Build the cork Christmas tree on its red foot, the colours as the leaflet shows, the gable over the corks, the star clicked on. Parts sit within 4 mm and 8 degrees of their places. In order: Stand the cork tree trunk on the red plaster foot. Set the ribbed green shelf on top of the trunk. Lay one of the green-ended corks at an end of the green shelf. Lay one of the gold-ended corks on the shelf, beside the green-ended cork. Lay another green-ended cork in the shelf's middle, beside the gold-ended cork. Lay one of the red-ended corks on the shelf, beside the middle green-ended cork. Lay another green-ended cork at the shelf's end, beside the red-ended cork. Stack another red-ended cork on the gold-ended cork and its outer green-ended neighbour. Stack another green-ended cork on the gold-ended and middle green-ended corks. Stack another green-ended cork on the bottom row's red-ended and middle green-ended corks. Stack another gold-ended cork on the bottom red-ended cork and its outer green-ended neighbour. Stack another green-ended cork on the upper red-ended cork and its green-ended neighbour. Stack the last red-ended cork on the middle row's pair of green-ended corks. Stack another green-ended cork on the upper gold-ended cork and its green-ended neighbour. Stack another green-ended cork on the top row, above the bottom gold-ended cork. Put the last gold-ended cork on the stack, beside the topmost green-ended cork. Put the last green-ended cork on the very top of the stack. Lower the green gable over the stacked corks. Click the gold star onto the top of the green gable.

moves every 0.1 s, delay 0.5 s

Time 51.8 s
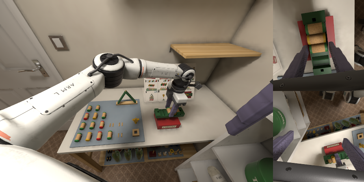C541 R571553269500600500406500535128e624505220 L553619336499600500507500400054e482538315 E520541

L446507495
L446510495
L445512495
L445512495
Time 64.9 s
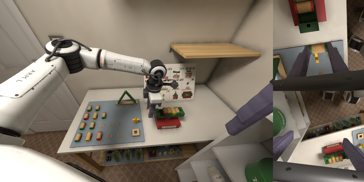C541 R571553269500600500406500535128e624505220 L528612331499600499507499400043e457531323 E520541

L500500501
hold
hold
L500506500
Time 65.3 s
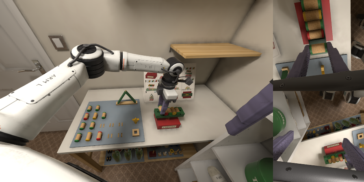C541 R571553269500600500406500535128e624505220 L540613335499600499507499400043e467534321 E520541

L501511500
L501513500
L500511500500500500511
L500507500
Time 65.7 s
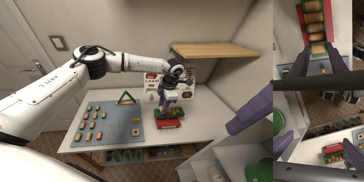C541 R571553269500600500406500535128e624505220 L541614335500600500507500400043e468534321 E520541

hold
L500500500
hold
hold
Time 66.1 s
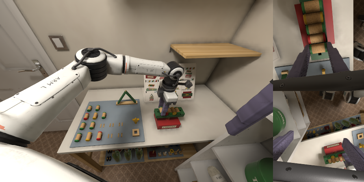C541 R571553269500600500406500535128e624505220 L541618335500600500507500400043e469537321 E520541

L500489500
L496480499
L480478495
L463484490500500500503
L452493487e451485506
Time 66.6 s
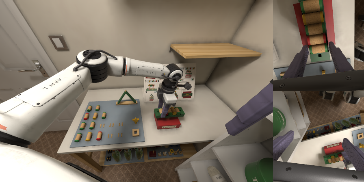C541 R571553269500600500406500535128e624505220 L541619335500600500507500400054e469537321 E520541

L448503485
L447509484
L447512485
L446513485499499501500
